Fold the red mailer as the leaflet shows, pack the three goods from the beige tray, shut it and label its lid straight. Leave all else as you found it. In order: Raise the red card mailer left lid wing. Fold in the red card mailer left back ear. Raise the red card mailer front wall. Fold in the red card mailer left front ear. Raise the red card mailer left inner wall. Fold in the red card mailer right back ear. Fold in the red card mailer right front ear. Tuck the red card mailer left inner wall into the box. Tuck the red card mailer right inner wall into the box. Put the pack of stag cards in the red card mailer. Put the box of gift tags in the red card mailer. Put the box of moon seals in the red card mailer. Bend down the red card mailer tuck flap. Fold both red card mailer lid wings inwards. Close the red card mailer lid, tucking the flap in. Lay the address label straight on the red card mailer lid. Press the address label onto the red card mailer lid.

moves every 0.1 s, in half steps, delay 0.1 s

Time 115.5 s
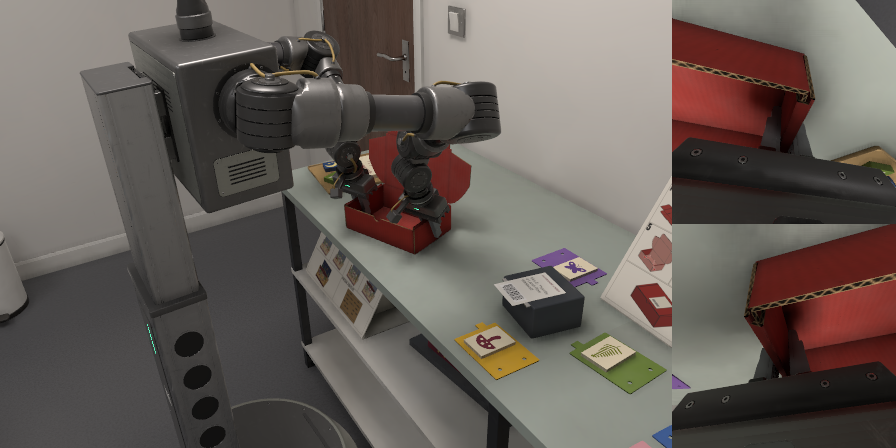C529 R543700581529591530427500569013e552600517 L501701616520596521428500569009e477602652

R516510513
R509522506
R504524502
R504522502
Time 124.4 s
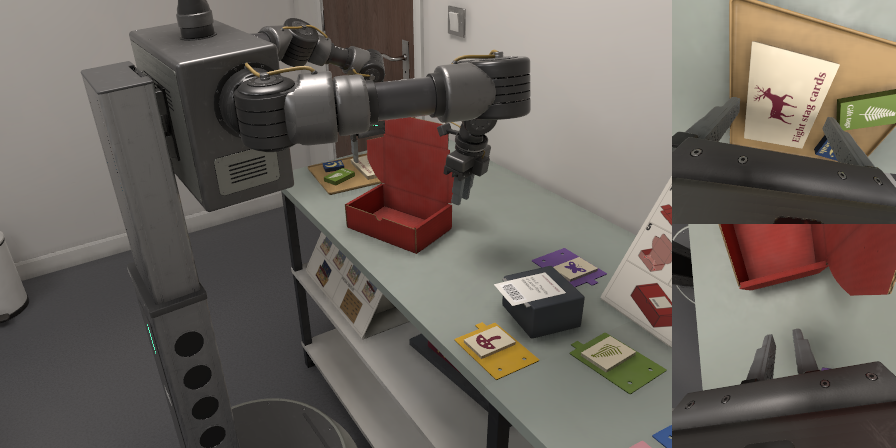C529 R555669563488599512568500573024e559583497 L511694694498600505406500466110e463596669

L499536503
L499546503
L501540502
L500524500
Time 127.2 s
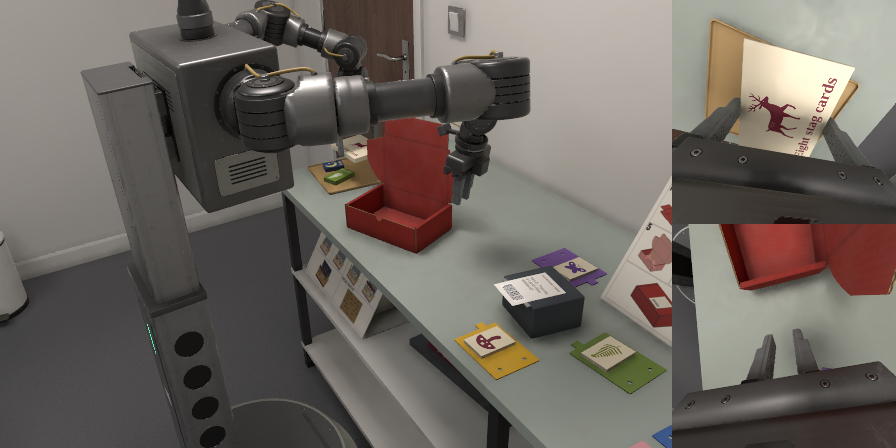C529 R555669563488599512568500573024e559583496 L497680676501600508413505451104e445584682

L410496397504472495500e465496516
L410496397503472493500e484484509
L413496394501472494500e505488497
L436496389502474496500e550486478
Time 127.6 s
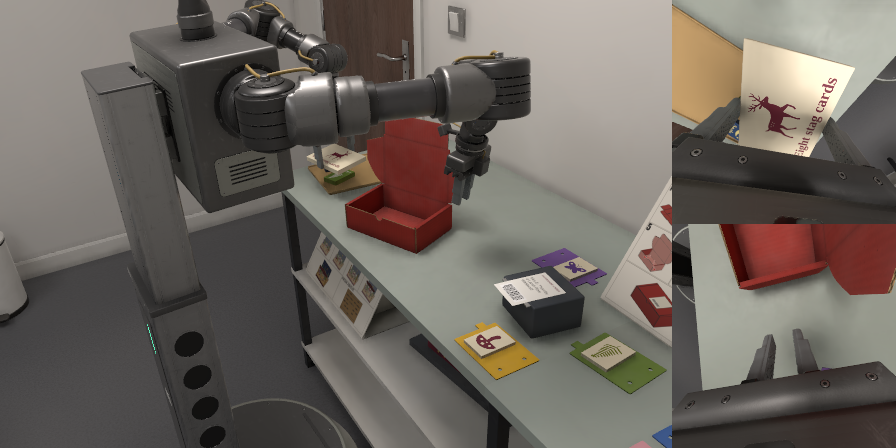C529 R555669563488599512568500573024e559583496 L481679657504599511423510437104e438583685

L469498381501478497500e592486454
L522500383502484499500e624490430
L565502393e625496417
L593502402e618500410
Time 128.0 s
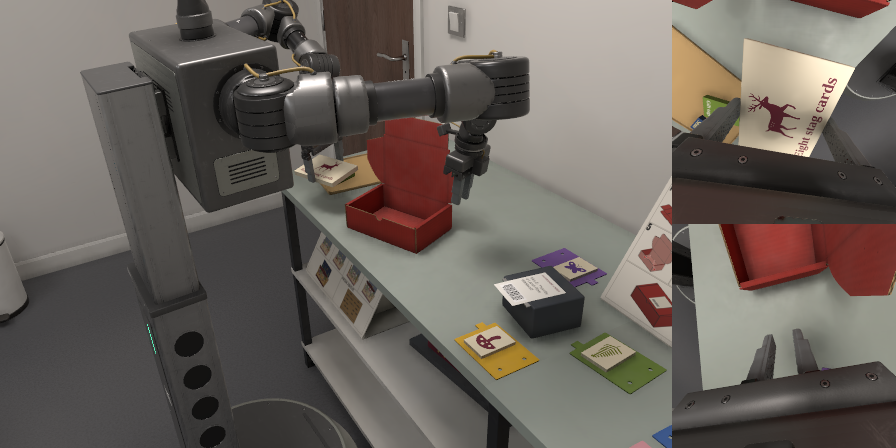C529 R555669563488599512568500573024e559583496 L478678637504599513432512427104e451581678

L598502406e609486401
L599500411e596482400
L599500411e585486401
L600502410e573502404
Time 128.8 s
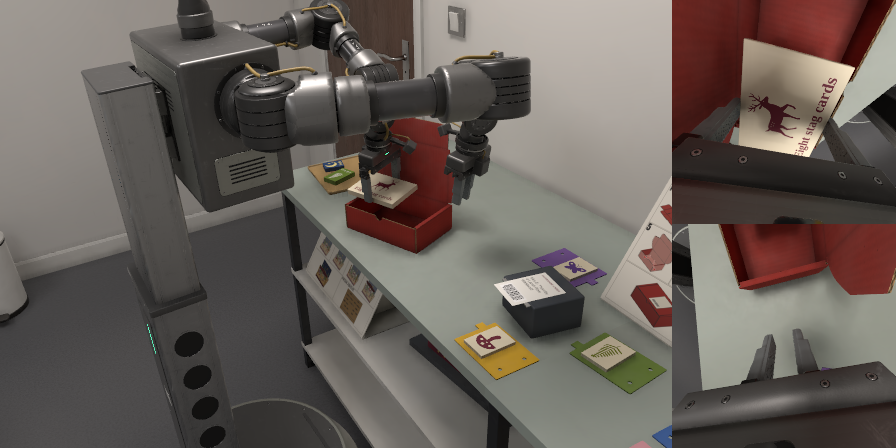C529 R555669563488599512568500573024e559583496 L515680603503599513433511427104e486580642

L530498472
hold
hold
L498500504499500498500
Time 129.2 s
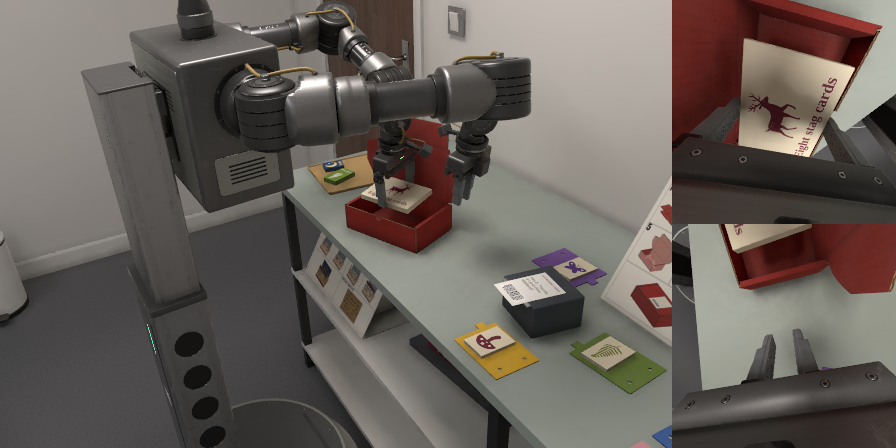C529 R555669562488599512568500573024e559583496 L521680597504599513433512427104e490581633

hold
L500520500498500501500
L500558500495502503500
L498590501491502508500
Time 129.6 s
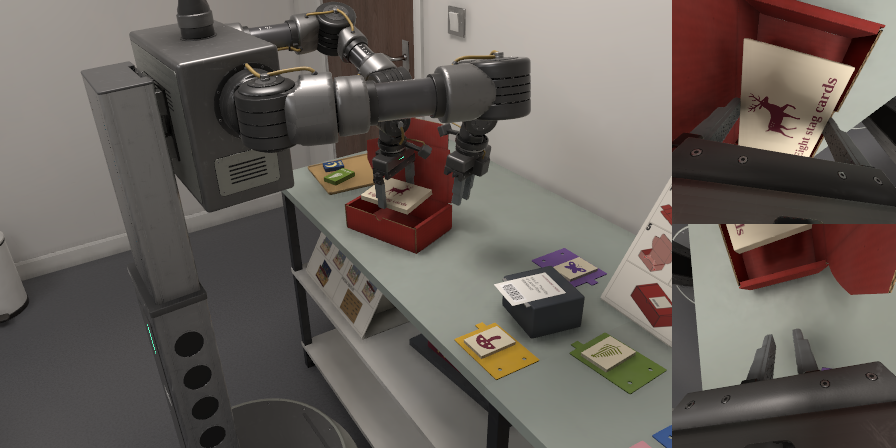C529 R555669562488599512568500573024e559583496 L521682598504599512433511427104e490582633

L501602502488502511500e497574492
L501586502490500510500e498560489
L500556500492500506500
L499530498
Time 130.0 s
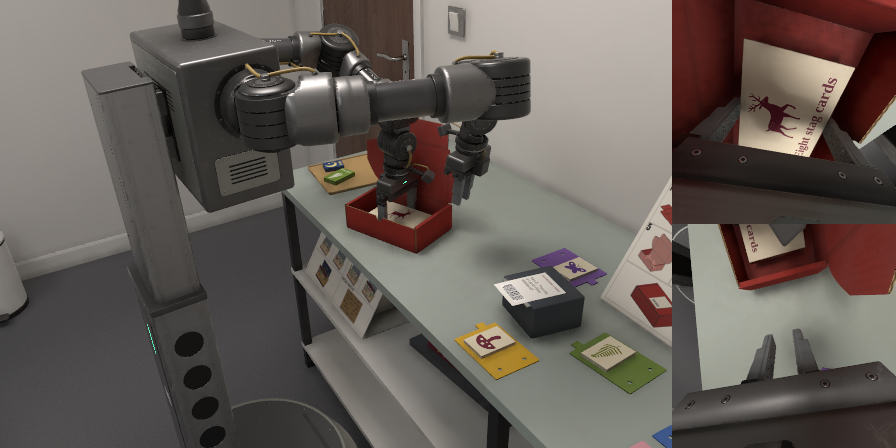C529 R555669563488599512568500573024e559583496 L521699598497600505432502427104e489594632

L499518498498500501500
L500514500
L500508500
hold
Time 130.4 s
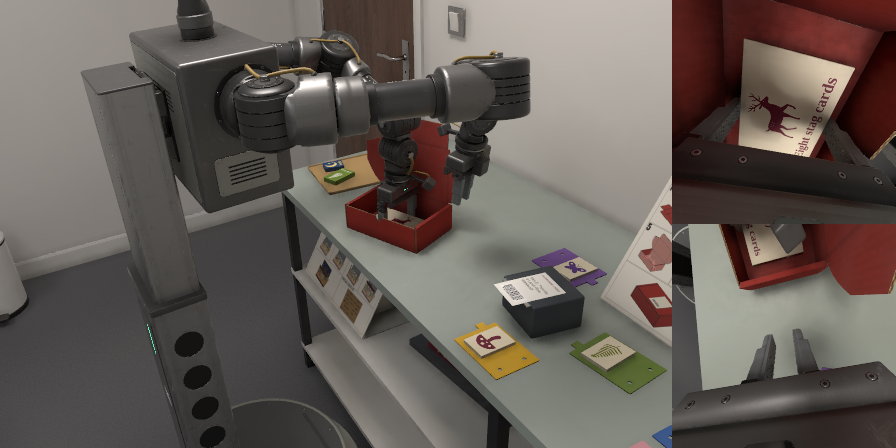C529 R555669563488599512568500573024e559583496 L521703598496600504431500427104e489598631

hold
L500500500500500500506
hold
hold
hold
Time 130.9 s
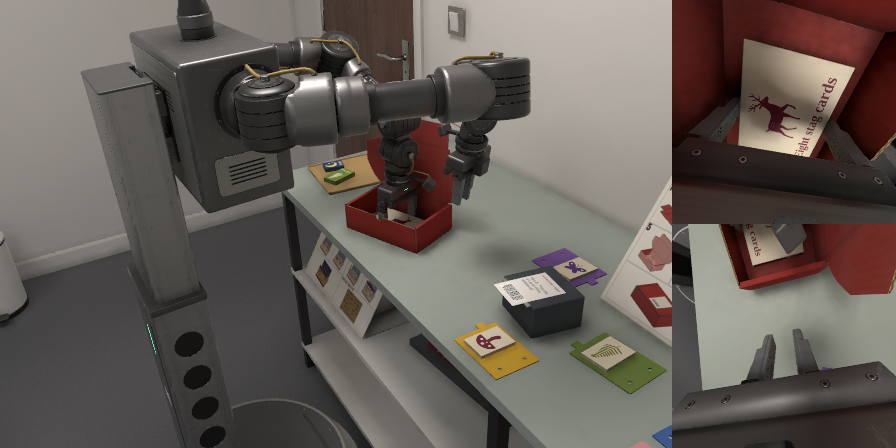C529 R555669563488599512568500573024e559583496 L521703598496600504431500427110e489598631

L500492500
L498452501505500494500
L497408502510500490500
L486386512514500488500e498410526
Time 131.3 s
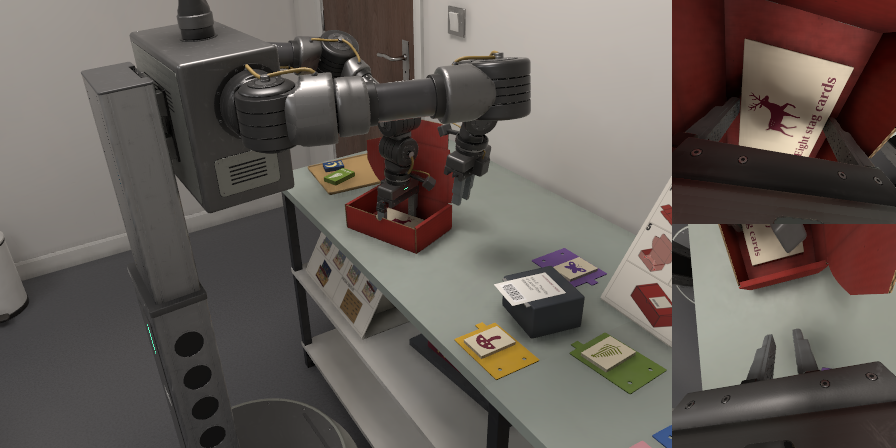C529 R555669563488599512568500573024e559583496 L521701598497600504432501427110e489597631

Re500498500 L469396526512500489500e490414536
L441434552
L419472573503500498500
L403494588
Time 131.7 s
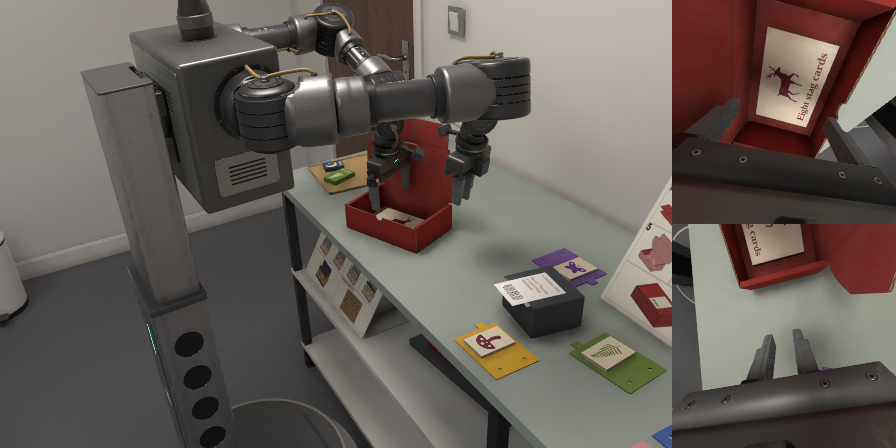C529 R555669562488599512568500573024e559583496 L517682602505599512432512428110e487582639

L400500590
L400500590e428492597
L400498588e424490591
L400498588e416490589
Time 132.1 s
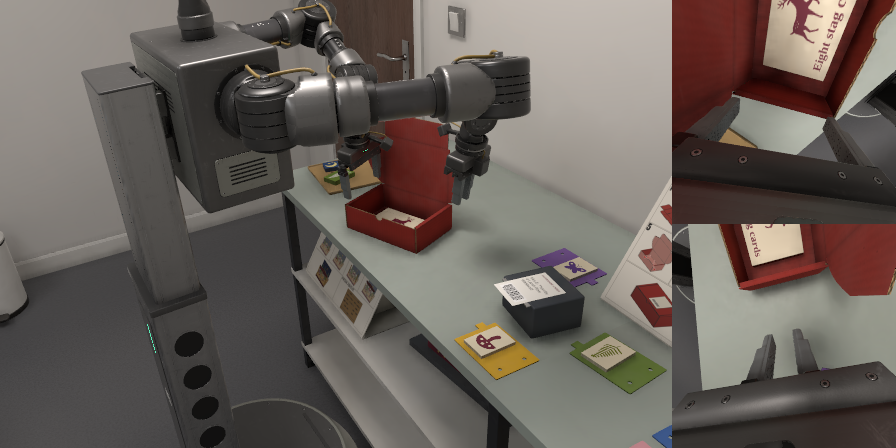C529 R555669563488599512568500573024e559583497 L498681619505599512432512428110e475581657

L403500588e407498588
L421498600499500503500e392492586
L443500612498502504500e386492581
L478502620495502506500e389494568
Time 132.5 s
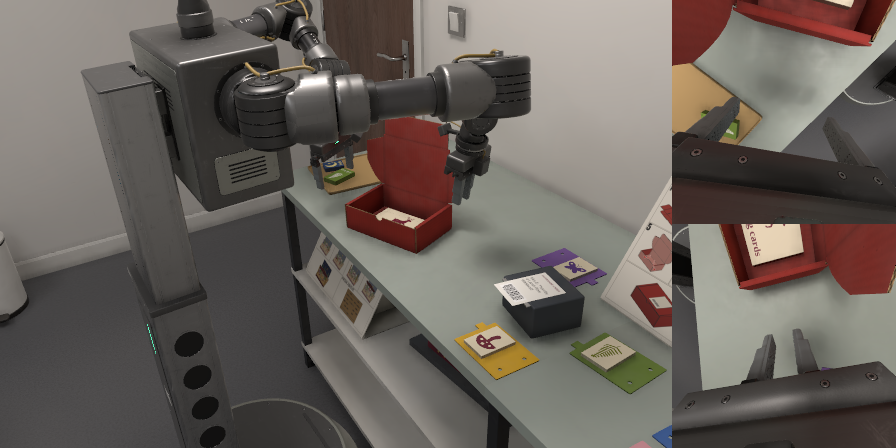C529 R555668563488599512568500573024e559582497 L481681635504599512432512428110e458579674

L510498624493504507500e408490550
L528500626493504507500e438490530
L534504624493504507500e458504519
L535514614493504507500e476522511
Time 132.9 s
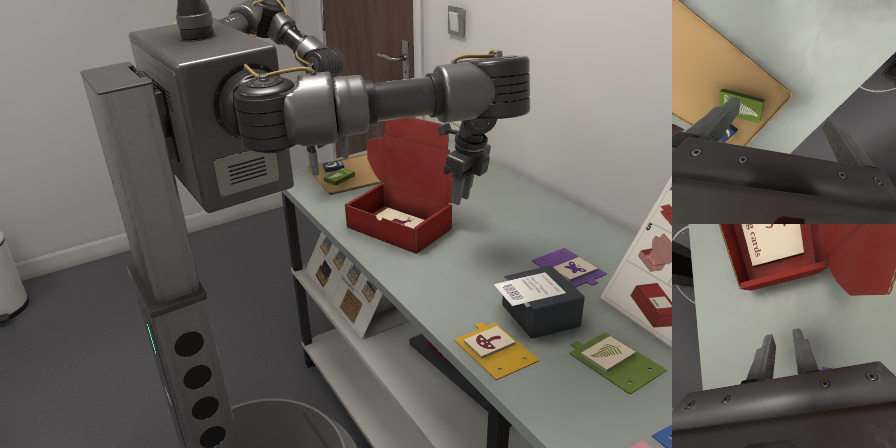C529 R555669563488599512568500573024e559583496 L480681658500600508430506429110e440578684

L529534599495502506500
L518560565498502504500
L509576530
L502560506
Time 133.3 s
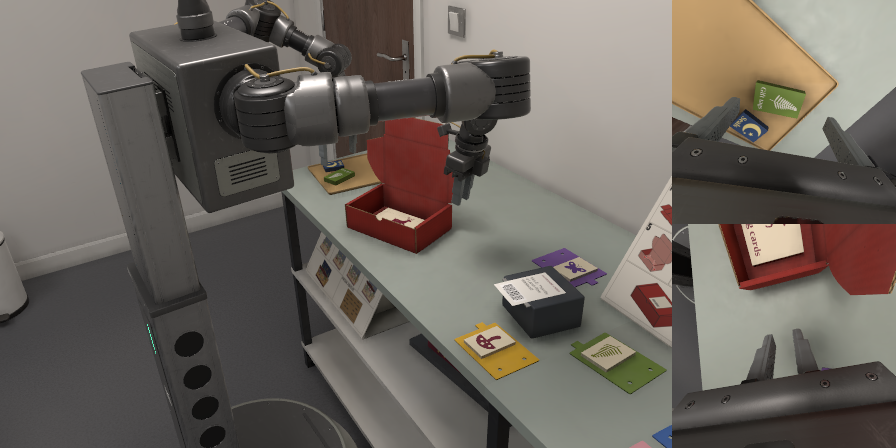C529 R555669563488599512568500573024e559583496 L485687677496600503429500430110e438583685

hold
L501504497
hold
hold
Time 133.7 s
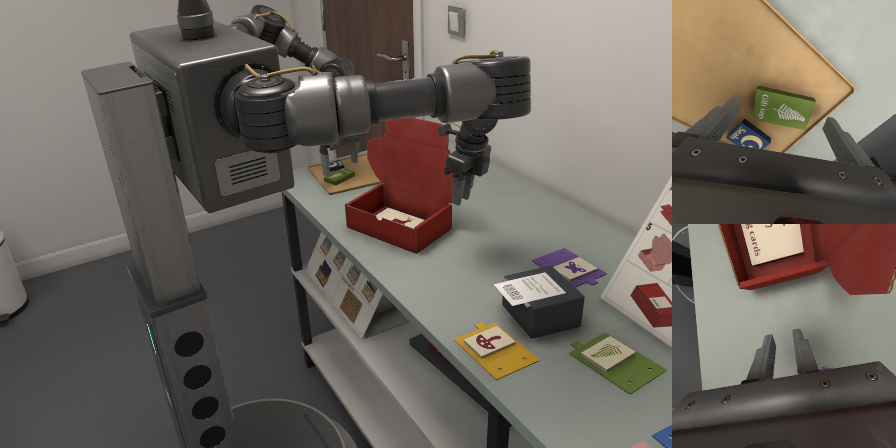C529 R555669563488599512568500573024e559583496 L485694678496600504429500430110e440588684

hold
L500520500500500500483
L501538502
L498548501
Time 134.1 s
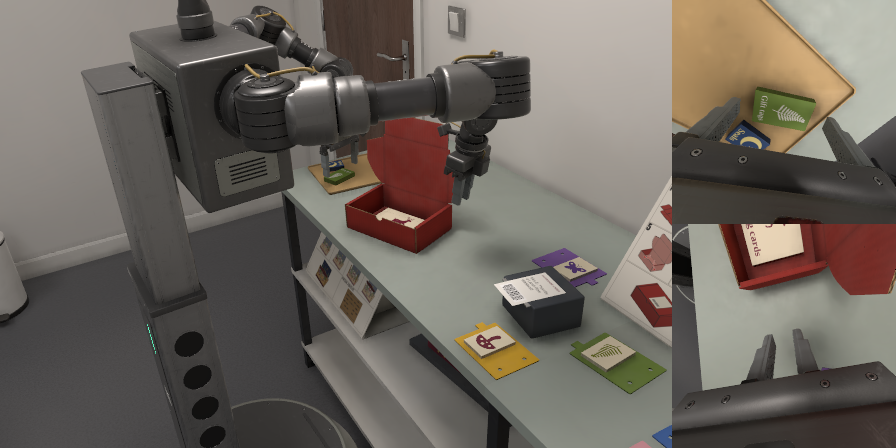C529 R555669563488599512568500573024e559583497 L485696678496600504429500430102e440588684

L501538502
L500524500
hold
hold
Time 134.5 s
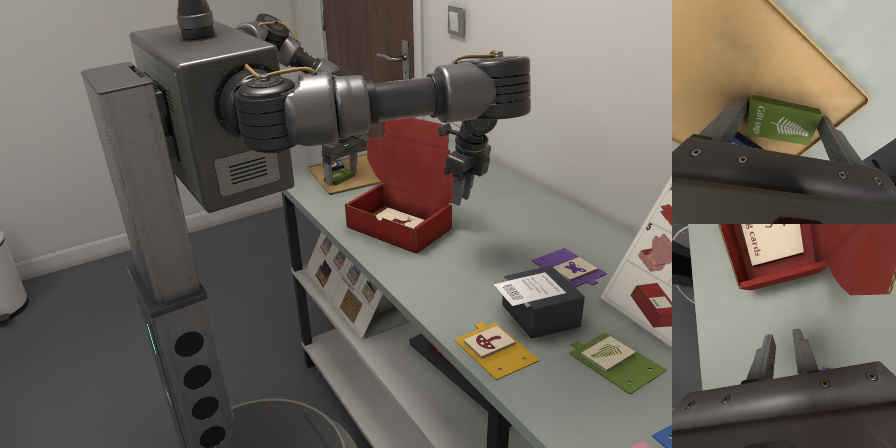C529 R555669563488599512568500573024e559583496 L485703678496600504429500430093e442594683

hold
L500498500500500500497
hold
hold
hold
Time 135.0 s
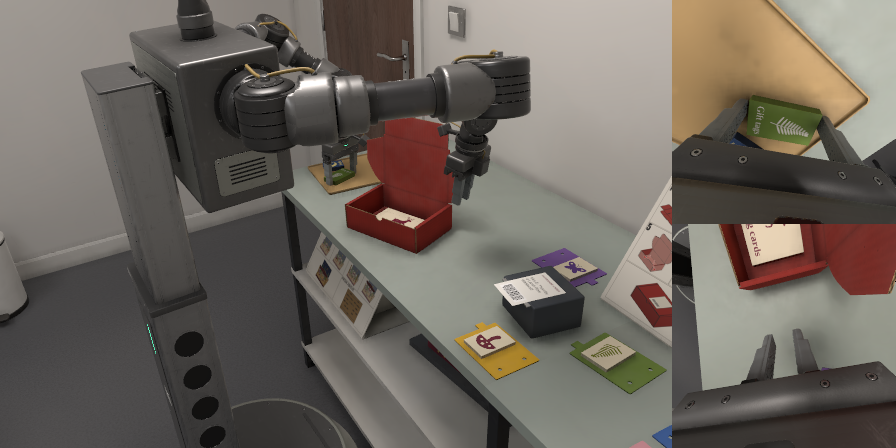C529 R555669563488599512568500573024e559583496 L485703678496600504428500430090e442594683

L500500500500500500497
hold
L500500500500500500497
hold
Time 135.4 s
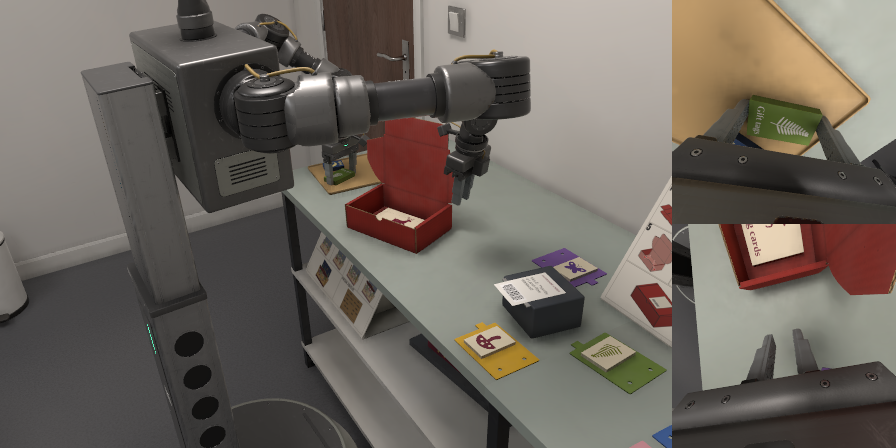C529 R555669563488599512568500573024e559583496 L485703678496600504428500430085e442594683

L500500500500500500497
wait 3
L502450496e495460506
L504402488
L501374466501498497500
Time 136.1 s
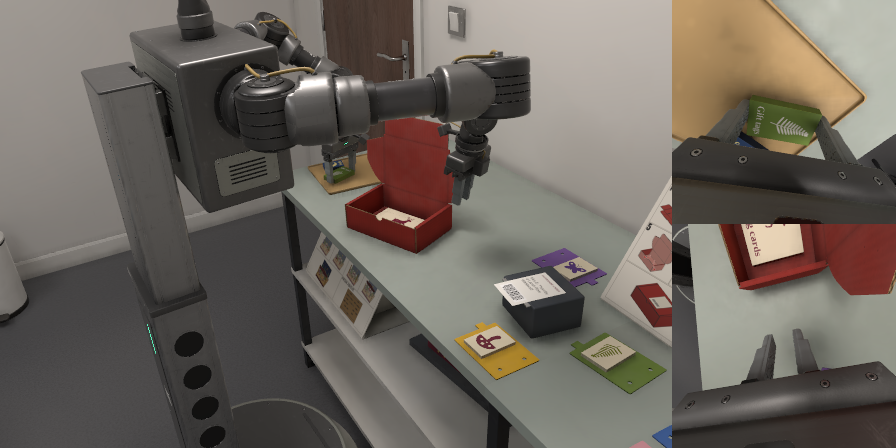C529 R555669563488599512568500573024e559583496 L485698678496600504428500430084e442592683

L488392436502498496500
L473428404505496494500
L467462384507496493500
Re502500499 L462486371507496493500e538494484
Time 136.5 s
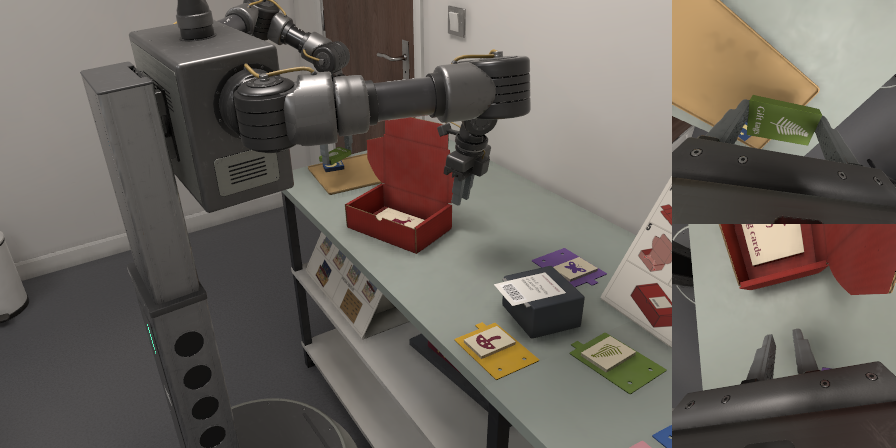C529 R555669562488599512568500573024e559582497 L483680665499600507430504429084e438580685

L470492368507496493500
L492494368507498495500
L523496370505498497500
L559498380
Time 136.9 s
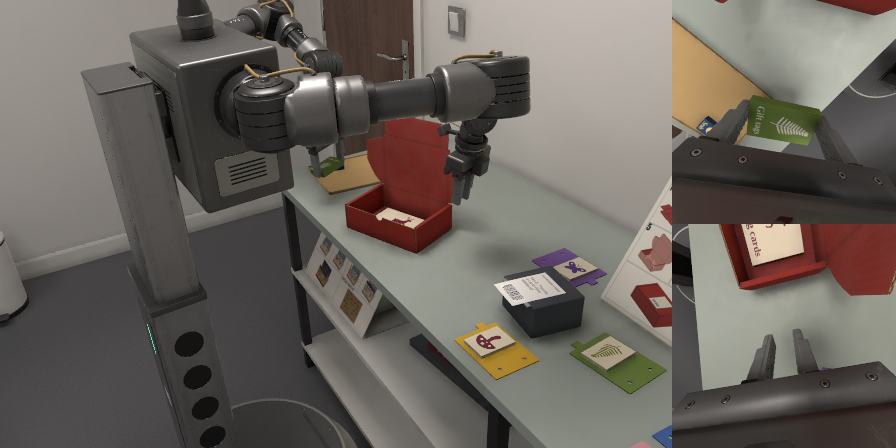C529 R555669563488599512568500573024e559583497 L479679641504599512431511428084e448580680

L583502395e615504407
L600502402e603502403
L603502406499500498500e590502402
L603502406e580506401
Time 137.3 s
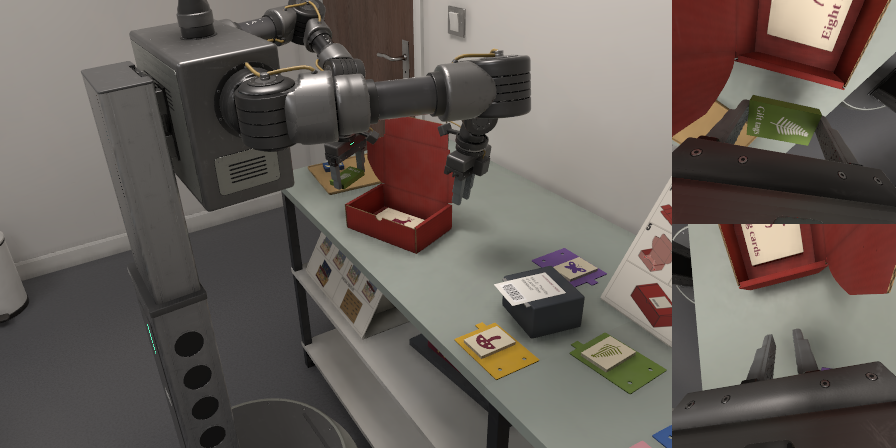C529 R555669563488599512568500573024e559582497 L495679621504599512432512428084e470581664

L604500404e573506397
L604500407e565508393
L603504406e560510389
L604500407
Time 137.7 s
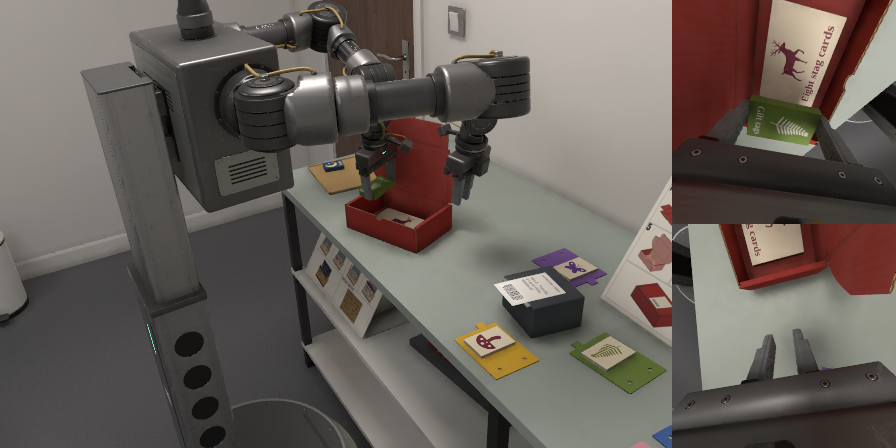C529 R555669562488599512568500573024e559582497 L514679604504599512432512428084e484582645

L597500412
L566500440
hold
hold
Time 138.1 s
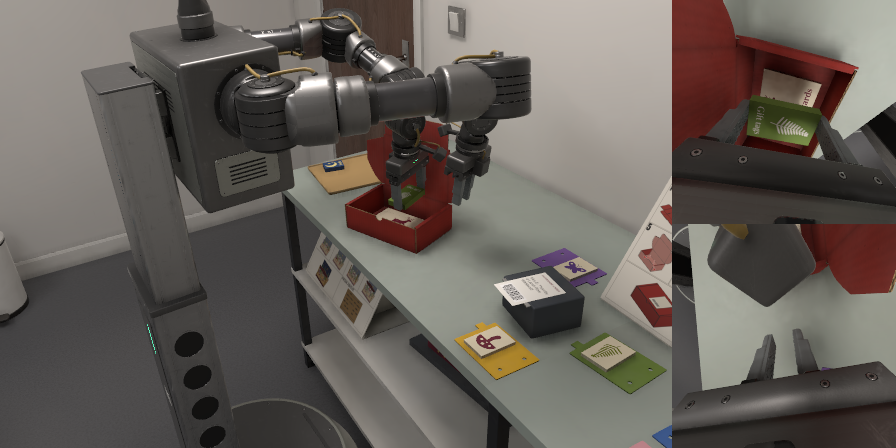C529 R555669562488599512568500573024e559582497 L530680590504599512432512428084e493584624

L498500504
hold
L500516500498500501500
L502548499496498505500
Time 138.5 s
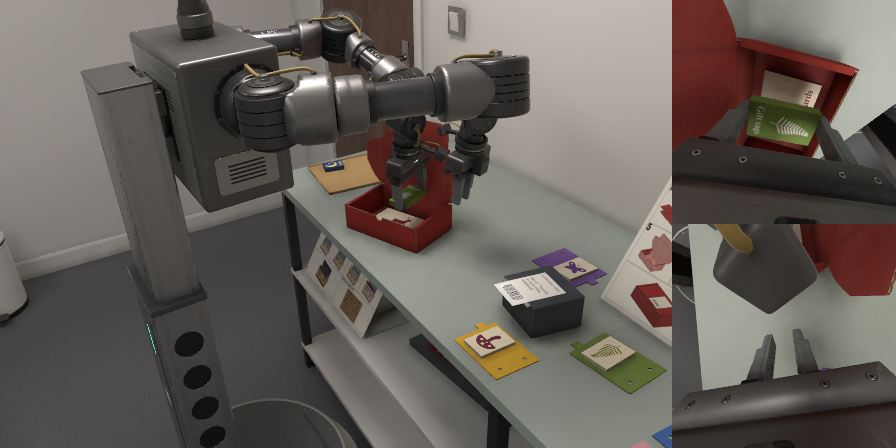C529 R555669563488599512568500573024e559582497 L530680590505599512432512428084e493584624

L500576500491498508500
L499584503488498511500
L501570502490500510500
L500548500493500507500
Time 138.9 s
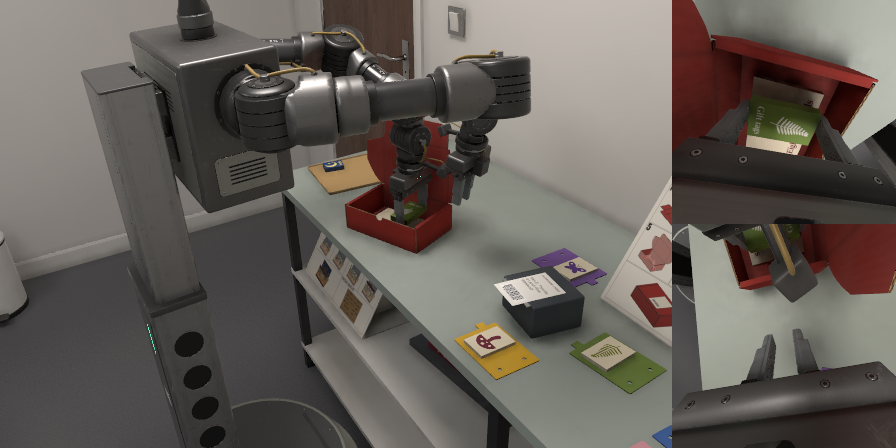C529 R555669563488599512568500573024e559582496 L530693590499600506432504426084e493593623

L501528497
L499520498498500501500
L500514500
hold
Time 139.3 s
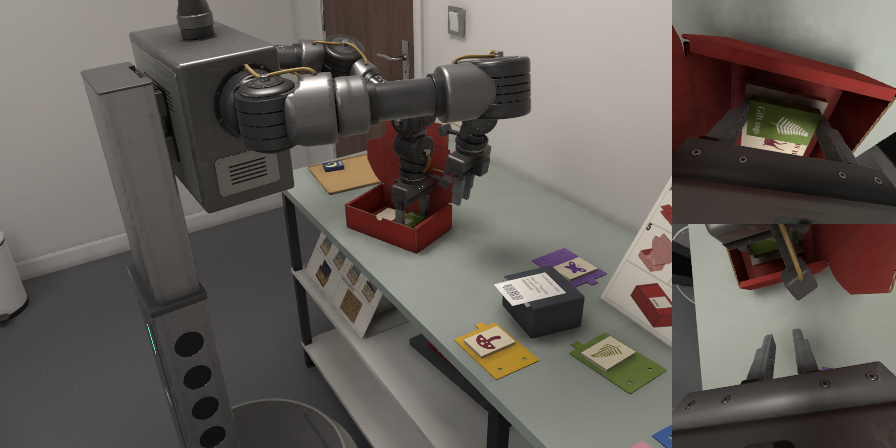C529 R555669562488599512568500573024e559582497 L530699590496600504432500426084e492598621

hold
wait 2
L498500501498500501511
hold
hold
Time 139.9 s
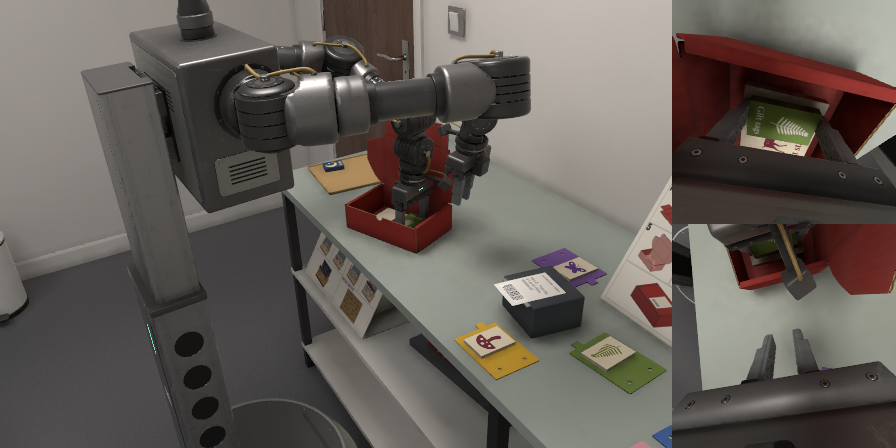C529 R555669562488599512568500573024e559582497 L530699590496600504432500427084e492599621

hold
L500472500505500497500e504472502
L500422500512500489500e508434509
L485394513514500485500
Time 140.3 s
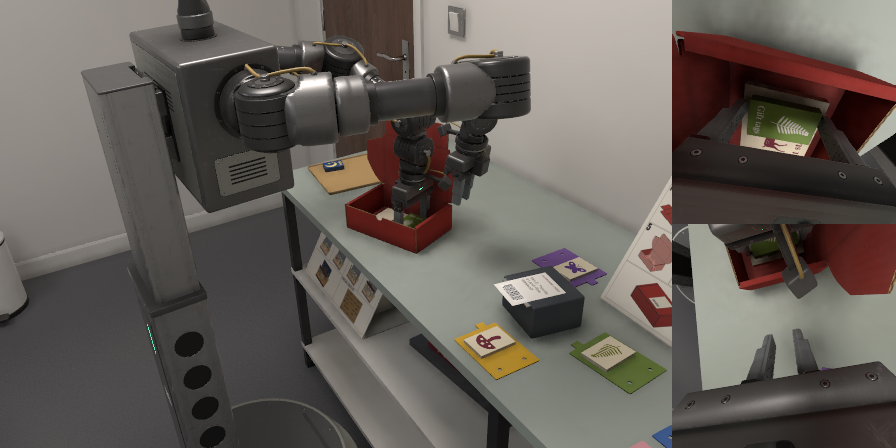C529 R555669563488599512568500573024e559582497 L530699590496600504432500426095e492598621

L456406538513500487500
L424444566
L404476587503500498500
L394494597
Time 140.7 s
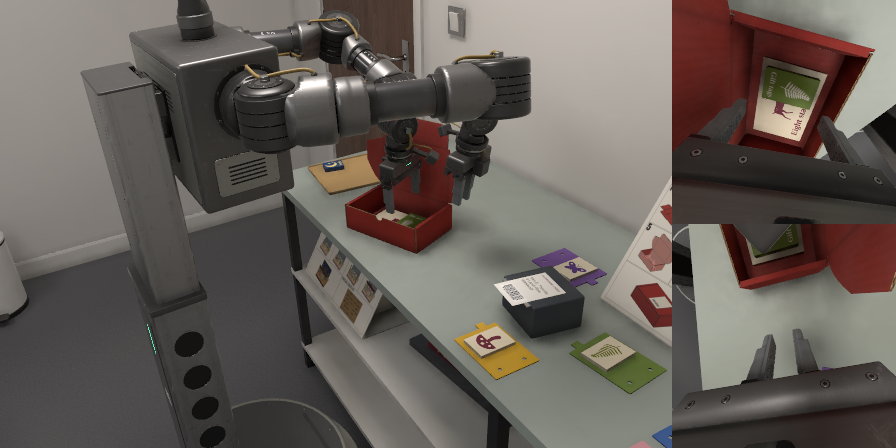C529 R555669562488599512568500573024e559582496 L523682595505599512433512427095e490585632

L391500596e439490609
L390500594e431488608
L390500594e425488602
L390500594
